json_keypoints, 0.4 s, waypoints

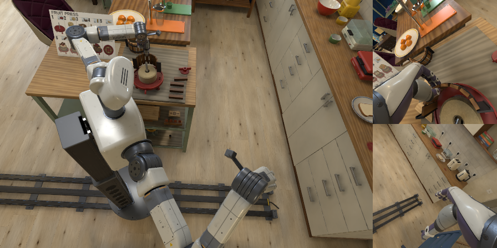R 376 -459 1286, 0 0 -100, 100 0 0, 96, tips 15 -12 123, 21 106 124, 4 106 125, -13 107 122, -28 104 102. L 398 560 1040, -5 -21 -98, -36 -91 21, 3, tips 15 -36 124, 24 -54 126, 6 -55 125, -10 -43 56, -22 -42 51. Base. Camera 20 -504 2023, 31 42 -86, 87 -48 8
{"right": {"points": [375.6, -458.8, 1405.9, 317.5, -458.9, 1285.9, 433.5, -458.8, 1285.9], "thumb": [14.9, -12.0, 123.1], "index": [21.1, 105.7, 124.2], "middle": [3.9, 106.3, 125.3], "ring": [-12.5, 106.7, 121.6], "little": [-28.1, 104.4, 102.2]}, "left": {"points": [404.6, 585.2, 1157.6, 394.3, 549.4, 1043.0, 402.6, 570.5, 1038.0], "thumb": [14.5, -36.2, 124.3], "index": [24.0, -53.7, 125.9], "middle": [5.5, -55.0, 124.8], "ring": [-10.3, -42.8, 55.7], "little": [-22.2, -41.6, 50.7]}, "base": [0.0, 0.0, 0.000]}

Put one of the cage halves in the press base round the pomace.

{"right": {"points": [374.9, -459.0, 1405.9, 316.9, -459.0, 1285.9, 432.9, -458.9, 1285.9]}, "left": {"points": [403.1, 581.7, 1152.3, 393.0, 546.8, 1037.5, 400.2, 564.9, 1033.1], "thumb": [18.3, -59.1, 115.2], "index": [21.1, -42.1, 121.1], "middle": [5.1, -45.7, 120.1], "ring": [-10.6, -42.4, 56.0], "little": [-21.9, -41.5, 50.4]}, "base": [-0.1, 0.0, 0.000]}
